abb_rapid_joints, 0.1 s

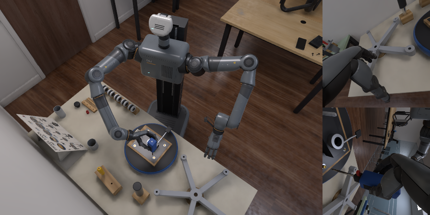R joints 90 41 -116 80 12 54 -10, 548 89 272, 30 79 -54, -93 36 0, 35, tips 14 20 123, 26 71 125, 6 72 125, -15 73 121. L joints 62 118 -101 115 -93 14 -165, 420 427 201, -1 0 -100, -100 0 1, 96, tips 17 13 122, 29 -106 123, 6 -107 125, -18 -107 121. Torso joints 613. Base. Camera 1021 329 1516, -50 -18 -84, -33 94 -1
T_ROB_R: MoveAbsJ [90.2,40.8,-116.0,79.6,12.5,53.7,-10.0], vmax, fine, tool0;
T_ROB_R: g_MoveTo 35.1;
T_ROB_R: Set_thumb [14.0,19.9,123.3];
T_ROB_R: Set_index [25.7,70.9,124.5];
T_ROB_R: Set_middle [5.6,72.0,124.6];
T_ROB_R: Set_ring [-14.9,72.8,121.0];
T_ROB_L: MoveAbsJ [62.3,118.2,-100.6,115.1,-92.8,14.1,-165.5], vmax, fine, tool0;
T_ROB_L: g_MoveTo 96.0;
T_ROB_L: Set_thumb [16.9,12.6,122.0];
T_ROB_L: Set_index [29.1,-106.0,123.5];
T_ROB_L: Set_middle [5.6,-106.9,124.6];
T_ROB_L: Set_ring [-18.0,-107.0,121.0];
Set_torso [612.6];
Set_base [0.0,0.0,0.0];

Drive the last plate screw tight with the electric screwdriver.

T_ROB_R: MoveAbsJ [88.4,39.4,-115.6,78.4,12.6,52.8,-11.0], vmax, fine, tool0;
T_ROB_R: g_MoveTo 20.2;
T_ROB_R: Set_thumb [22.0,70.8,99.4];
T_ROB_R: Set_index [23.7,41.7,113.5];
T_ROB_R: Set_middle [5.6,55.8,119.0];
T_ROB_R: Set_ring [-14.8,66.0,119.5];
T_ROB_L: MoveAbsJ [62.3,118.4,-100.6,115.2,-92.8,14.1,-165.5], vmax, fine, tool0;
